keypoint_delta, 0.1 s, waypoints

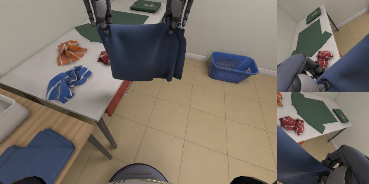R 103 188 386, 1 100 0, -15 0 99, 3, tips 17 44 121, 20 62 125, 4 61 125, -12 57 122, -27 58 109. L -101 187 384, -1 100 0, -12 0 -99, 4, tips 18 -44 122, 20 -63 126, 4 -61 125, -13 -56 122, -27 -58 109. Base. Head 0 53. Camera 1390, 0 80 60, 100 0 0

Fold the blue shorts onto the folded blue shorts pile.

R500499499498500505499500496t502520490i500483494m500493497r500499500l500501500 L500499499500501504499501495t501478489i500519493m501506497r500500500l500500500 B499500535 E500501
